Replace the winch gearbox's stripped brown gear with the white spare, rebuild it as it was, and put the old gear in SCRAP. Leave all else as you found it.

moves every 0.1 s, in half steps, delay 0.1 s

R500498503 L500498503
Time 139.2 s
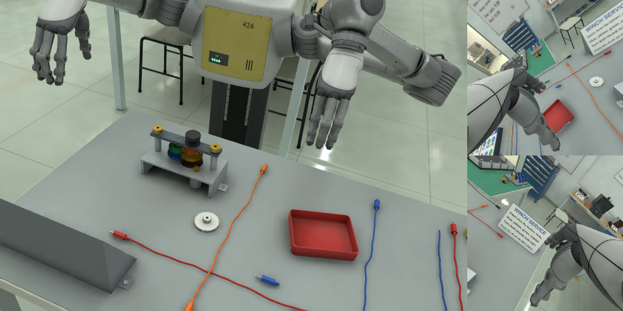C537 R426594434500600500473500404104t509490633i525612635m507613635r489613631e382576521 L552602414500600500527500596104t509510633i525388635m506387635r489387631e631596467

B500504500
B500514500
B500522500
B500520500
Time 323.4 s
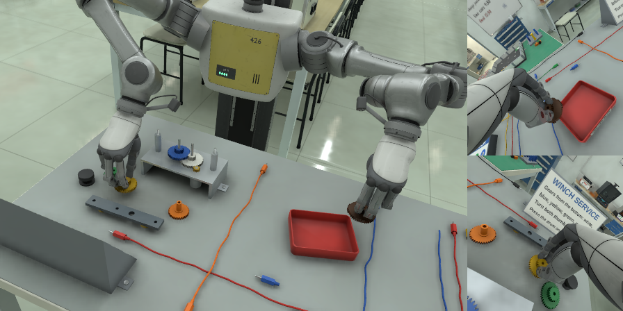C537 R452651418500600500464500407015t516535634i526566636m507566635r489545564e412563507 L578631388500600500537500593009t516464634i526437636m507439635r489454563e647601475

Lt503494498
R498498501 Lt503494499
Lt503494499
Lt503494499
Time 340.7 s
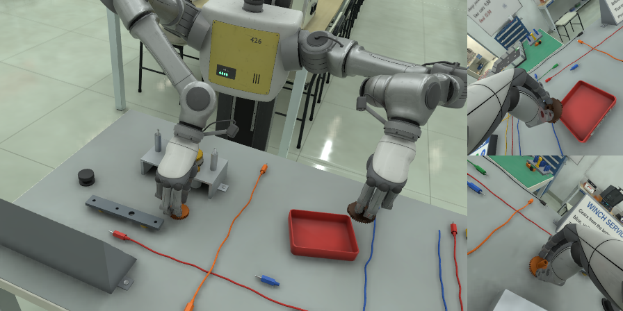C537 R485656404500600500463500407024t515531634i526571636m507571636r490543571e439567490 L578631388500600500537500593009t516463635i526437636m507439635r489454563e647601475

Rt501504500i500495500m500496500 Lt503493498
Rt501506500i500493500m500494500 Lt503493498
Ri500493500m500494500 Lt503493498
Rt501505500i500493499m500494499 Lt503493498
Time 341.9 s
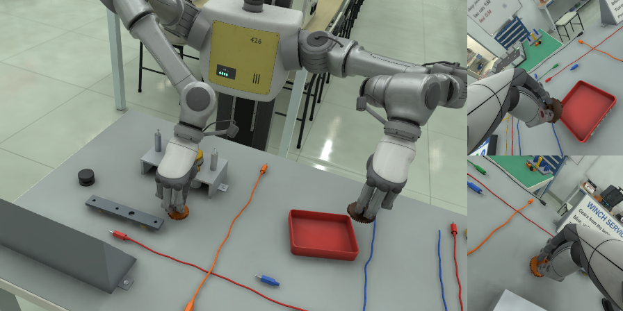C537 R485656404500600500463500407003t517541634i526559635m507561635r490543569e439567490 L578631388500600500537500593009t516463634i526437636m507439635r489454563e647601475

R500488503 Lt503493498
R500472503t500507498r500501497e505486506 Lt503493498
R498460504e506480511 Lt503493498
R498454504e504480512 Lt503493498
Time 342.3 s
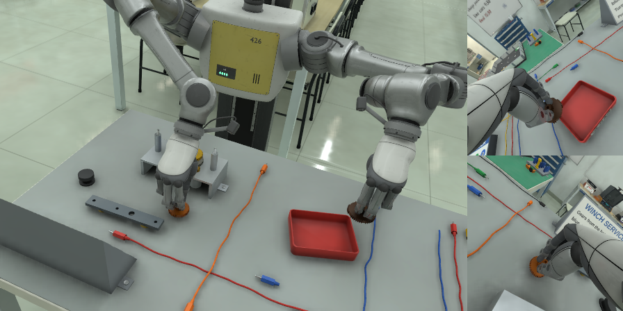C537 R485654404500600500463500407003t517540635i526558636m507560635r490544566e440565490 L578631388500600500537500593009t516463634i526437636m507439635r489454563e647601475

R498464501t500507498r500501499e502490506 Lt503493499
R498480501e503496500 Lt503493499
R498494501e503502498 Lt503493498
Re503504498 Lt503493498
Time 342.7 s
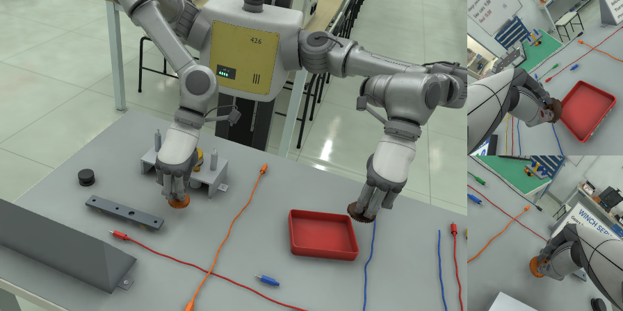C537 R485647404500600500463500407002t517540635i526558636m507560635r489545564e440562493 L578631388500600500537500593009t516463635i526437636m507439635r489454563e647601475

hold
R501488507t500507498
R500472513502500499500t500507498
R502452532t500507498
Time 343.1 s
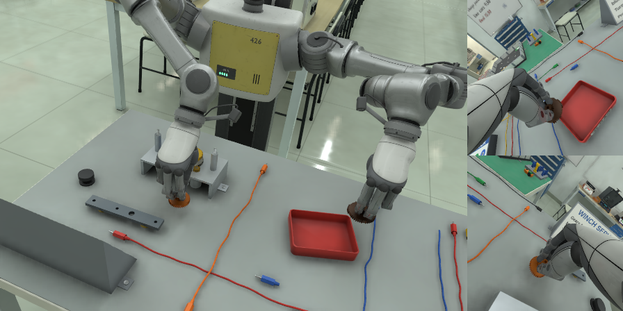C537 R485646405500600500463500407002t517540635i526558636m507560635r490545564e440561493 L578631388500600500537500593009t516463634i526437636m507439635r489454563e647601475

R505434555t500507498
R510426577t500507498e486440550
R511430588t500507498e488438556
R513440594t500507498e486444557
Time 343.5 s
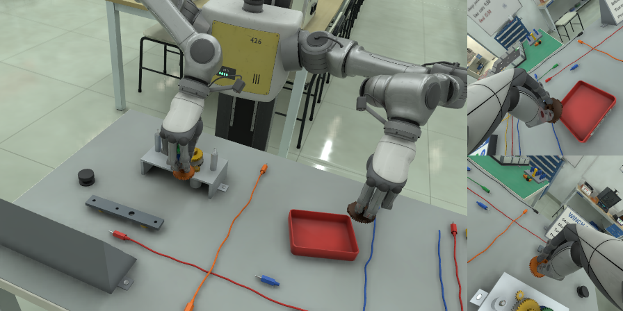C537 R486635414500600500463500407002t517540635i526558636m507560635r490545564e437552500 L578631388500600500537500593009t516463634i526437636m507439635r489454563e647601475

R513452600t500507498e484452554
R510476584t500507498e487468538
R505508552t499507498e494492512
R501524524t499507498e499506496
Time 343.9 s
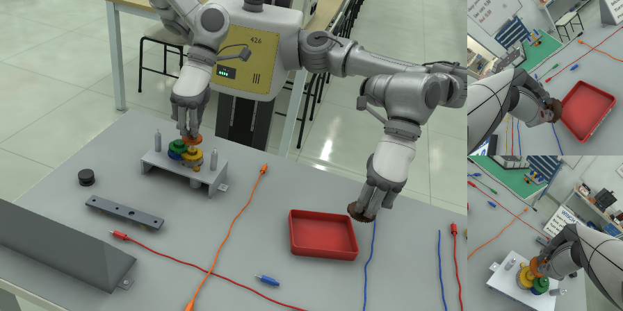C537 R489626434500600499463499407002t517540635i526558636m507560635r490545564e433542512 L578631388500600500537500593009t516463634i526437636m507439635r489454563e647601475

Rt499507498e501506492
Rt499507498
Rt499507498
Rt499507498
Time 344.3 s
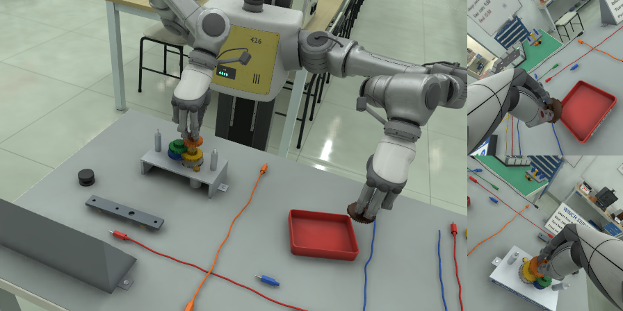C537 R489629435500600500463500407002t517540635i526558636m507560635r490545564e433542512 L578631388500600500537500593009t516463634i526437636m507439635r489454563e647601475

R500500503t499507498
R501504502t499507498
R498506501t499507498
R496504501t499507498
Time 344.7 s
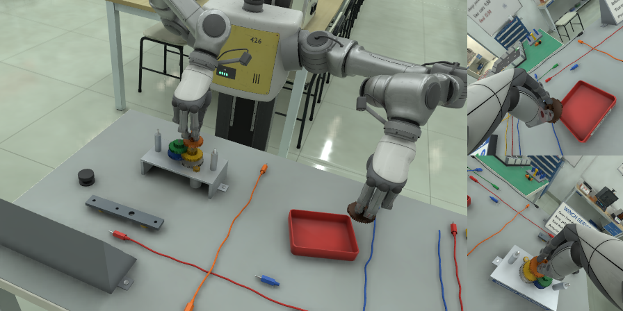C537 R489629435500600501463501407002t517540635i526558636m507560635r490545564e433542511 L578631388500600500537500593009t516463634i526437636m507439635r489454563e647601475

R496504501t499507498
Rt499507498
R500502503t499507498
R500502503t499507498
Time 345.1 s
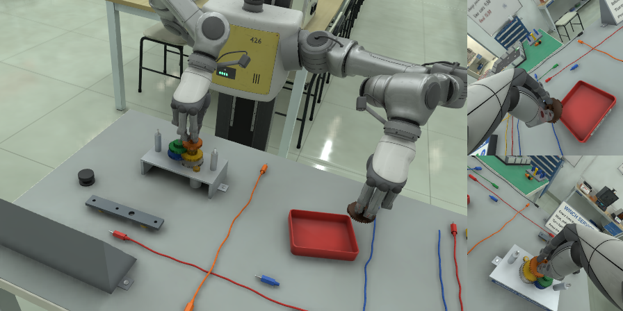C537 R489630435500600501463501407002t517540635i526558636m507560635r490545564e433543511 L578631388500600500537500593009t516463634i526437636m507439635r489454563e647601475

R500502503t499507498
Rt499507498
Rt499507498
Rt499507498
Rt499507498
R498502504t499507498 Lt502493498i500504499
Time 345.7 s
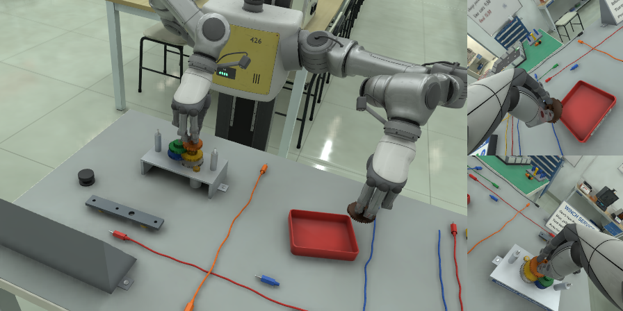C537 R489631435500600501463501407002t517540635i526558636m507560635r490545564e433543510 L578631388500600500537500593009t516463634i526437636m507439635r489454563e647601475

R498508504t498506498
R498514501t498506498
R498516501t498507498
R500512503t498507498
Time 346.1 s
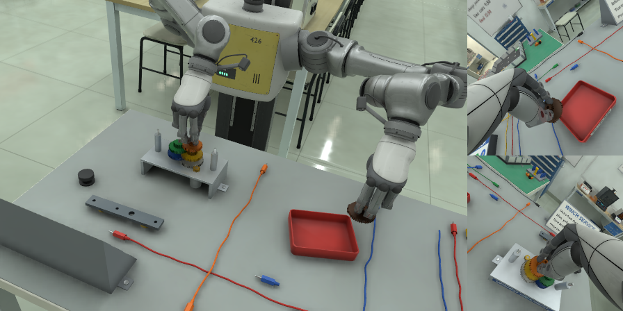C537 R489633435500600500463500407003t517540635i526558636m507560635r490545564e433544510 L578631388500600500537500593009t516463634i527437636m507439635r489454563e647601475

Rt498507498
Rt498507498
Rt498507498
Rt498507498
Rt499503499i499498499m500498499
Rt500501500i500501500m500500501
R497496502t500499500m500501500
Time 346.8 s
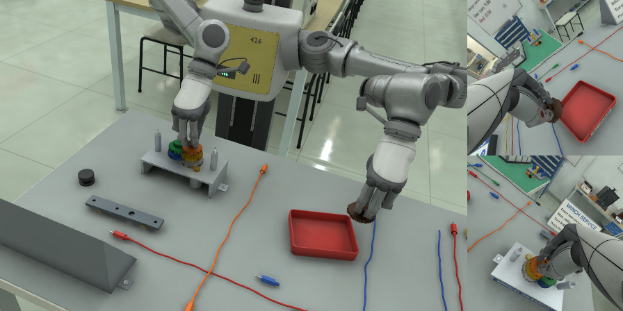C537 R489634435500600501463501407003t517540635i526558636m507559635r490545564e433545509 L578631388500600500537500593009t516463634i527437636m507439635r489454563e647601475

hold
R498488501t500499500i500501500m500501500
R500474503t500499500m500502500
R496460498t499495500i500505500m500506500e502486516
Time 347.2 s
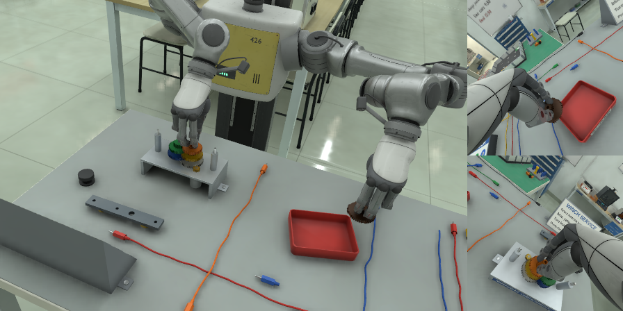C537 R489634435500600501463501407006t516538635i526560636m507561636r490545564e433544509 L578631388500600500537500593009t516463634i527437636m507439635r489454563e647601475

R487452493t499493499i500509499m500508499r500499504e499486518
R470462475t499491500i500512500m500510500r500499505e489498509
R449484451498498501500t498490499i500512500m500510500r500499505e479516493
R433508435t498490500i500511500m500510500r500499504e474532480 Lt502494498i498505498
